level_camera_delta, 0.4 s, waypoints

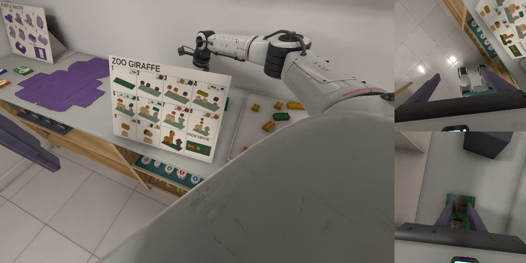R -28 471 615, -24 97 6, 26 0 97, 42. L -277 204 61, 0 100 0, 80 0 60, 128. Base. Head -37 52. Camera 499, 0 78 62, 100 0 0

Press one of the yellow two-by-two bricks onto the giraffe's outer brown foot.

R503490499500501500500 L500500500 B500500500 E500500
